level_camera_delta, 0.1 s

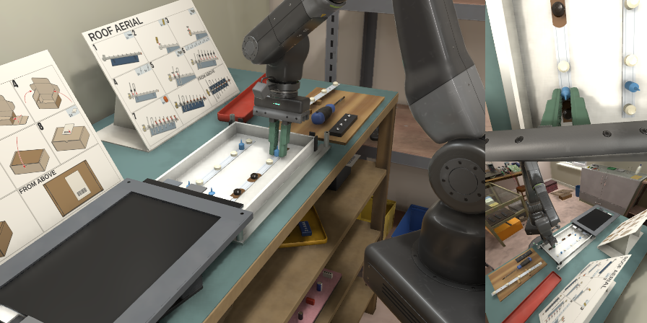R 57 528 1050, -9 99 -15, -87 0 50, 12. Base. Camera 549, -2 47 88, 100 4 0

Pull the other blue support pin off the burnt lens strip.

R499500500504500498496 B500500500
